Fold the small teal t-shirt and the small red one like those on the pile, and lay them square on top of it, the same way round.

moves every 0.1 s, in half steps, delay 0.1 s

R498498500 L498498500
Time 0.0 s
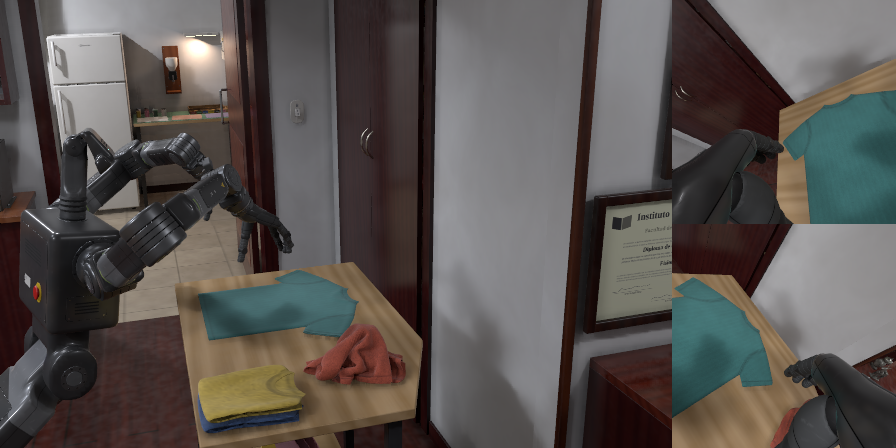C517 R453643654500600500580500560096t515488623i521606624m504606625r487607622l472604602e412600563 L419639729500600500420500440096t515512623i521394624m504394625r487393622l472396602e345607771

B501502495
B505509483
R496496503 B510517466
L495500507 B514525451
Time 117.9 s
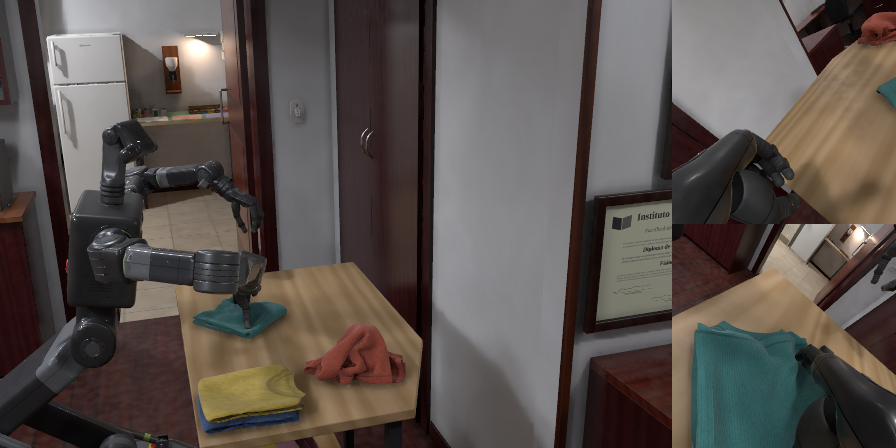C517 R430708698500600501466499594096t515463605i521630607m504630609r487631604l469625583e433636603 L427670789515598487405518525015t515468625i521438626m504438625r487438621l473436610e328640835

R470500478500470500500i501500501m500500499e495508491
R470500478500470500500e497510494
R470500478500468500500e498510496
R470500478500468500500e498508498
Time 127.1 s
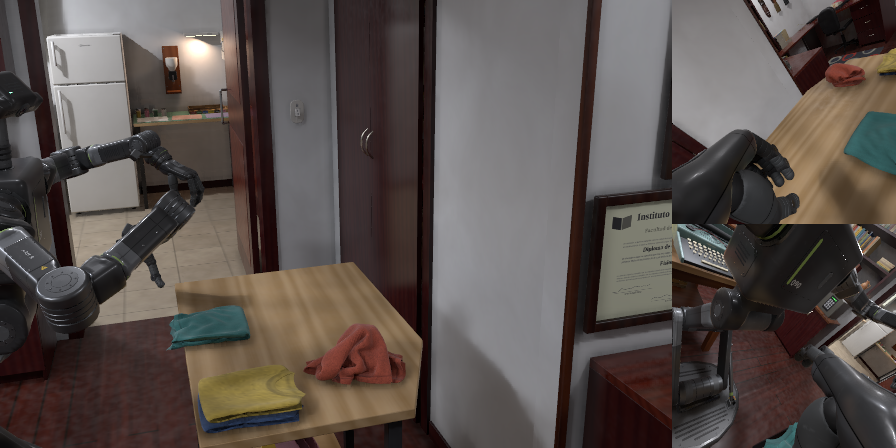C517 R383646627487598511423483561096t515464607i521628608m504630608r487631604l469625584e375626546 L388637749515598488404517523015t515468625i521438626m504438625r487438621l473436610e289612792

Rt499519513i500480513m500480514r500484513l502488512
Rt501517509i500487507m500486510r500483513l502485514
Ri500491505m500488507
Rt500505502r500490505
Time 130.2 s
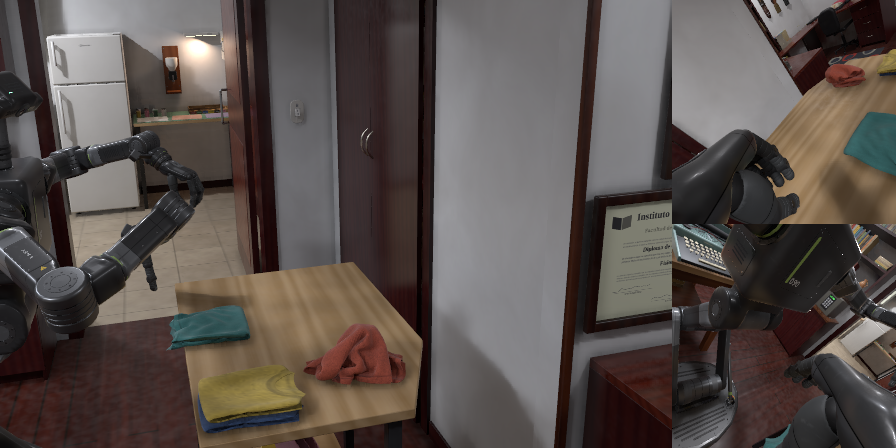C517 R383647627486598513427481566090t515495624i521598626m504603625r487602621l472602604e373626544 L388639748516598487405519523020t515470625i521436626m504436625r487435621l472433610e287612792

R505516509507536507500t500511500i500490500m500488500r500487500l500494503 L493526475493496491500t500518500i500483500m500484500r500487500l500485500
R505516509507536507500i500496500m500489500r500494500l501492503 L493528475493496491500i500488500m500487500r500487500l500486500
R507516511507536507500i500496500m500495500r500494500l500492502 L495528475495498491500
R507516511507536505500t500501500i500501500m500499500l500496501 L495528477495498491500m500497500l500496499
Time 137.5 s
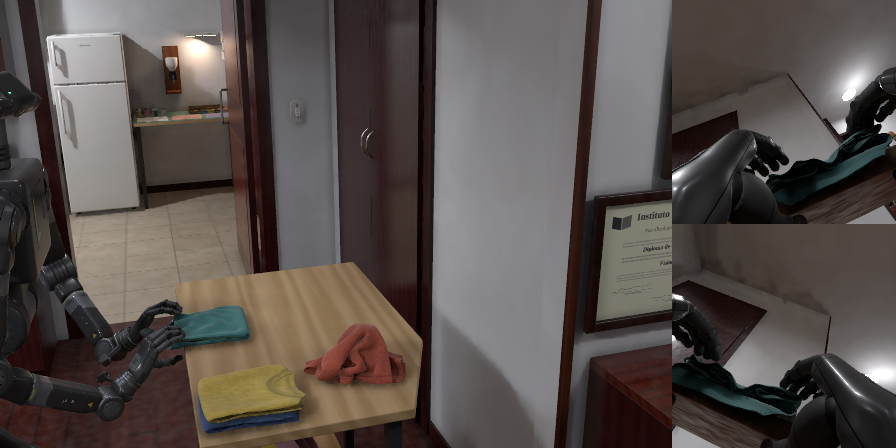C517 R393709664580508560508400503058t515511624i521584626m504583625r487584621l473584609e305687593 L385709694599508488492600497058t515490625i521417626m504417625r487417622l472416609e288683739

Rt500504500i500495500m500495500r500495500l500494500 L502496500i500505500m500505500r500505500l500506500
R502496500t500504500i500495500m500495500r500495500l500494500 L502496500t500497500i500505500m500505500r500505500l500506500
Rt500504500i500495500m500495500r500495500l500494500 L502496500t500496500i500506500m500505500r500505500l500506500
R502496500t500504500i500495500m500495500r500495500l500494500 L502496500i500506500m500505500r500505500l500506500
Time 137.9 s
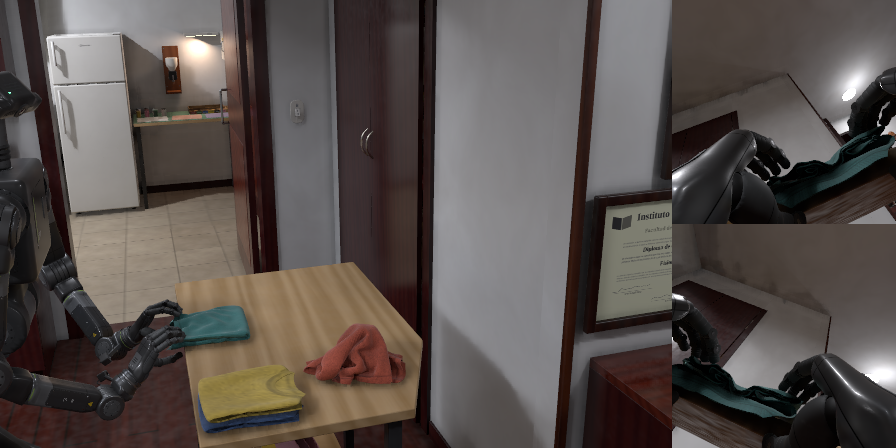C517 R393708664580508560508400503046t515516624i521578626m504577625r487577621l473576609e304687593 L385708694599508488492600497047t515486625i521424626m504424625r487423622l472424609e288683740

R502496498t500504500i500495500m500495500r500495500l500495500 L502496500t500495500i500506500m500505500r500505500l500506500
R502496498t500504500i500494500m500495500r500495500l500495500 L502496500t500495500i500506500m500505500r500505500l500506500
R502496500t500504500i500494500m500495500r500495500l500495500 Lt500494500i500506500m500505500r500505500l500505500
Rt500505500i500494500m500495500r500496500l500495500 L502496500t500494500i500506500m500505500r500505500l500505500
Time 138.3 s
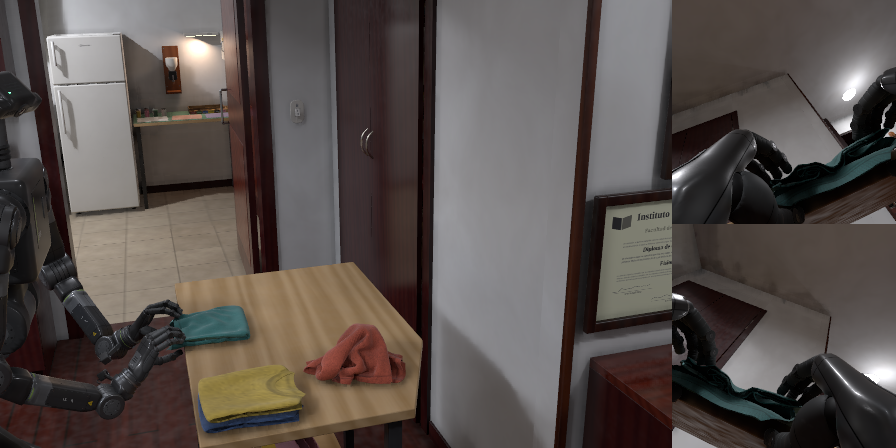C517 R393707663580508560508400503035t515521624i521571626m504571625r487571621l472569609e304687593 L385707694599508488492600497035t515480625i521431626m504430626r487430622l472431609e288683740

R500496500t500505500i500494500m500495500r500496500l500495500 Lt500493500i500506500m500505500r500505500l500505500
R500496500t500505500i500494500m500495500r500496500l500495500 L502496500t500493500i500506500m500505500r500505500l500505500
R502496500t500505500i500494500m500495500r500496500l500495500 L502496500t500493500i500506500m500506500r500505500l501505500
R504496500t500505500i500494500m500495500r500496500l500495500 L502496500t500493500i500507500m500506500r500505500l501505500
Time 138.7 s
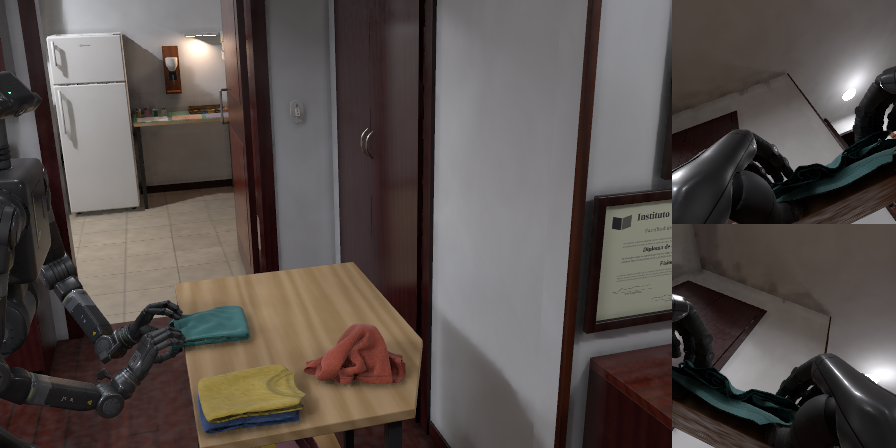C517 R393707664580508560508400503022t515526625i521563626m504564625r487566621l472563609e304687593 L385707694599508488492600497021t515473625i521439626m504436626r487436622l472437609e288683740

R504496500t500505500i500494500m500495500r500496500l500495500 L504496500t500492499i500507499m500506499r500505500l500505500
R502496500t499505500i500494500m500495500r500496500l500495500 L504496500t499492499i500507499m500506499r500505500l500505500
R502496500t499505500i500493500m500495500r500495500l500495500 L504494500t499492499i500506500m500505500r500505500l500505500
R502496498t500505500i500493500m500495500r500495500l500495500 Li500505500m500504500r500505500l500505500
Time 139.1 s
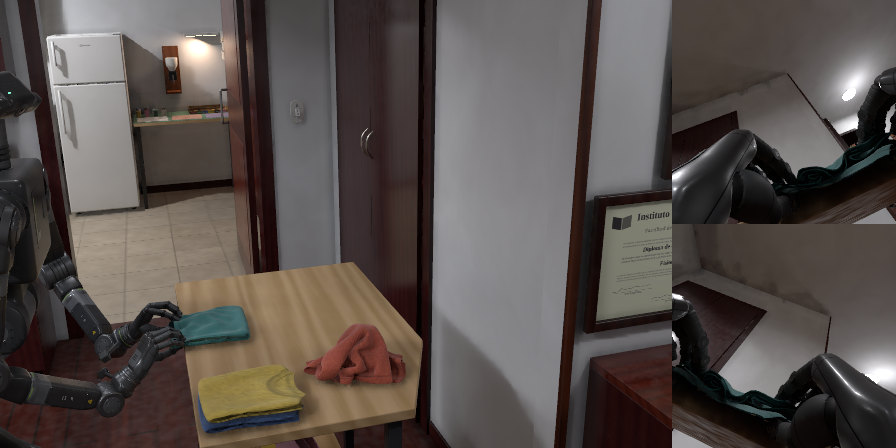C517 R393706664580508560508400503010t515532625i521556626m504558626r487561621l472556609e304687593 L385706694599508488491600497006t516466625i521447625m504444625r487442622l472444609e287683741

R502496498t500506500i500492499m500494500r500495500l501495500 L504496500t499493499i499506498m500505500r500506500l500505500
Rt500507500i500492498m500494500r500495500l501495500 L504496500t499492499m500505500r500506500l500505500
R502498500t500504499m500493499r500495500 L504496500t499496499m500506500r500506500
Ri500496499m500492499r500495500 Li500501500m500507499r500505500
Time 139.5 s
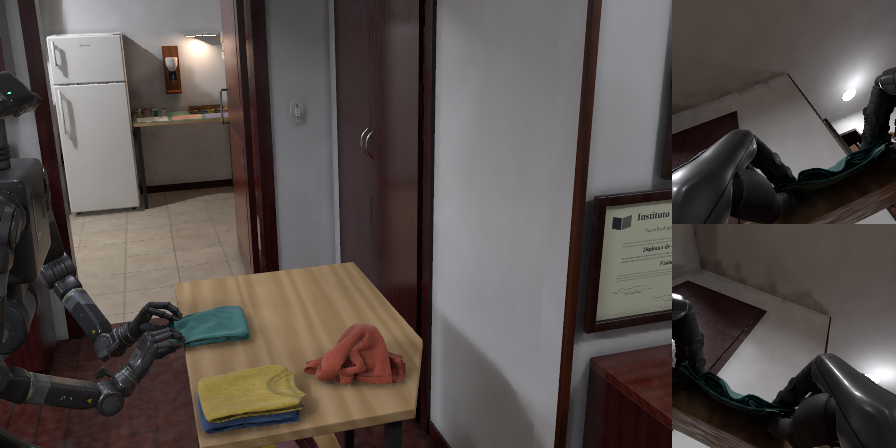C517 R393705663580508560508400503006t515532626i521552626m504554627r487554622l473550609e303687592 L385705694599508488491600497003t516466626i521449626m504447626r487449622l472450609e287683741

R502498500t502523493i499489496m500494496r500493500 Lt501479493i499508497m500505497
Rt504538485i498482492m501491494r500495500 Lt503464485i498516493m501508494
Rt506548475i497476488m501488492 Lt505454475i498523488m501511492
Li496522489
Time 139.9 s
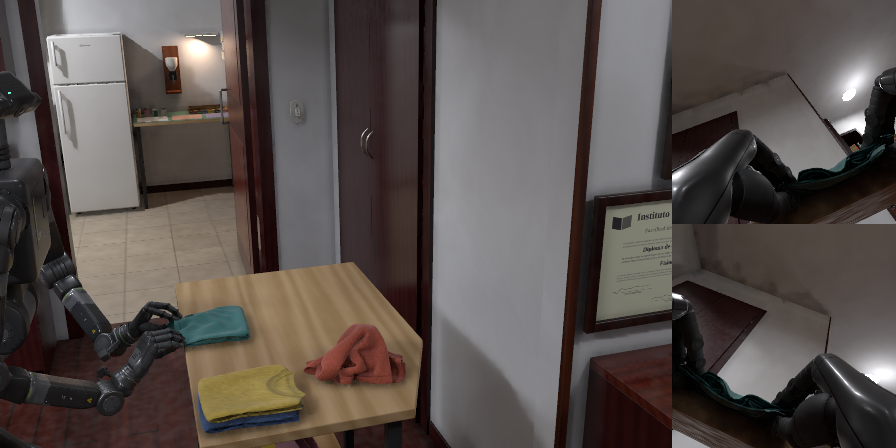C517 R393705664580508560508400503003t515534626i521552626m504553627r487548622l473549609e303687592 L385705694599508488491600497000t516464625i525450625m504447626r487453622l472451609e287683741

Li494520490
Ri497474487 L502498498t505463482i497519491m502511495
Lt503470488i498516493m502509496
Lt503476491i499513495m502508497
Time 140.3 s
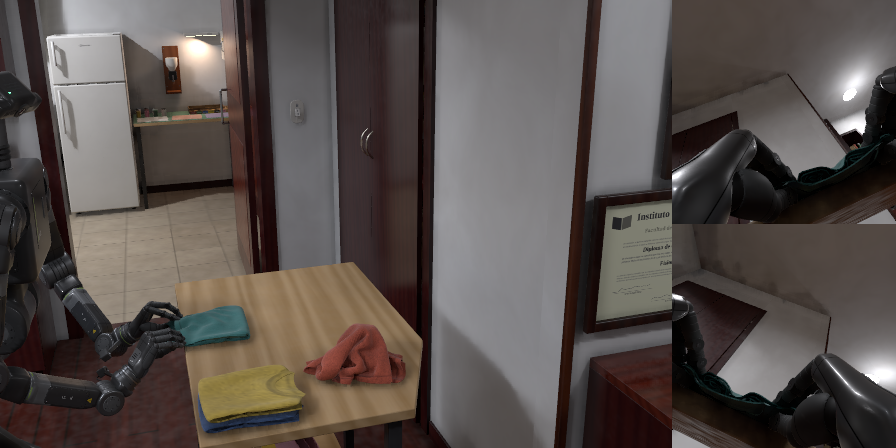C517 R393705664580508560508400503003t515535625i522552626m503553626r487548622l473549609e303687592 L385705694599508488492600497000t515463625i521448626m503447626r487453622l472451609e287683741

Lt502476491
hold
Lm500509496
Lt502475491
hold
L502500500
Lm501509496
hold
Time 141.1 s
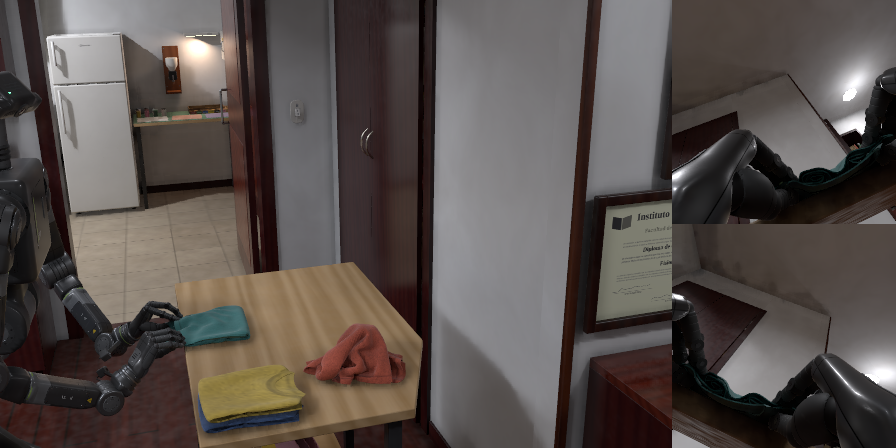C517 R393705664580508560508400503003t516535625i522552626m503553627r487548622l473549609e303687592 L385705694599508488492600497000t516463626i523449626m504447627r487453622l472451609e287683741

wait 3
R502496500500500502500 L502498500500500502500
R502484500499500508500 L502486500499500508500
R502472500496500516500 L502472500496500516500
R502462500496500520500 L504464500496500520500
R504458500496500520500 L504460500496500520500
